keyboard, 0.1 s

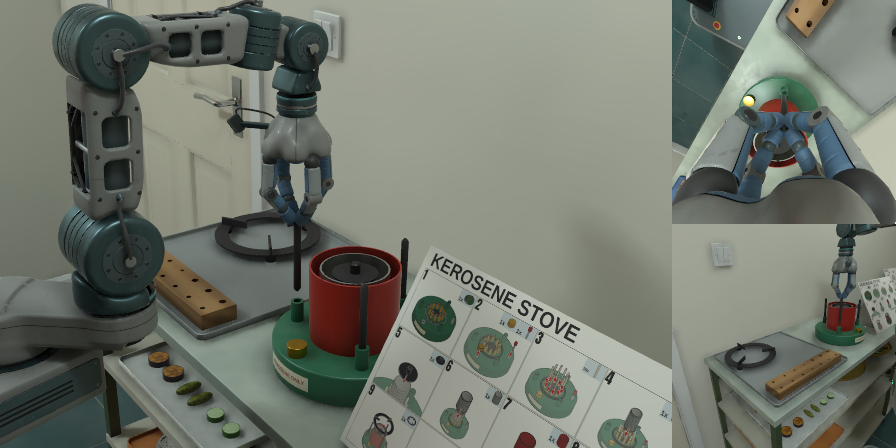R -52 506 1211, 0 100 0, 86 0 51, 6, tips 0 -12 157, 12 0 157, 0 13 157, -13 0 157. Camera 752, 1 40 92, 100 -2 0

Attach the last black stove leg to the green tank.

> f9 x6
